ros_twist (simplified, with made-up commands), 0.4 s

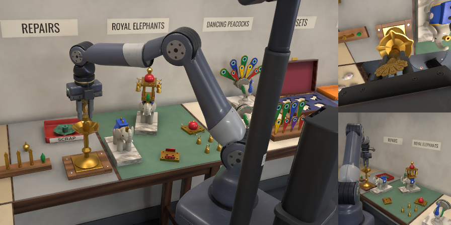R 563 230 220, 0 0 -100, -23 -97 0, 27. Base. Camera -399 838 807, 61 -66 -45, -70 -71 8

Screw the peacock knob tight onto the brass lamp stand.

twist: {linear: {x: -0.001, y: -0.001, z: -0.004}, angular: {x: 0.00, y: 0.00, z: 0.00}}
gripper: {position: 0.013}
cmd_vel: {linear: {x: 0.000, y: 0.000}, angular: {z: 0.000}}
